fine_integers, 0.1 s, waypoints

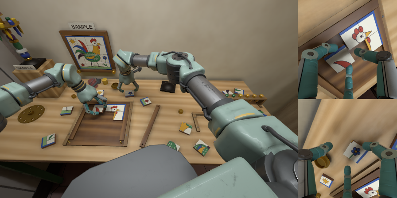R 692 -119 52, 26 -6 -96, -93 24 -27, 77, tips 0 -46 147, 41 23 146, -40 24 147. L 586 67 51, -13 -32 -94, -35 -87 34, 49, tips 0 26 143, 33 -13 145, -33 -13 145. Base. Head -21 47. Camera 102 -28 570, 63 -25 -73, -36 -93 0
69239,-11859,5230,-18074,23358,-3202,7681,0,-4619,14691,4054,2345,14648,-3972,2358,14669,58600,6738,5113,27442,-5337,-941,4869,0,2604,14350,3292,-1334,14543,-3286,-1336,14545,0,0,0,-3675,8196

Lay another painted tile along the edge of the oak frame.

69799,-12074,2630,-18078,23357,-3195,7723,0,-4601,14698,4042,2347,14655,-4036,2312,14659,58456,6365,3313,27491,-5323,-966,3473,0,2581,14341,1821,-1073,14140,-1868,-1067,14145,32,4,5,-3608,8203
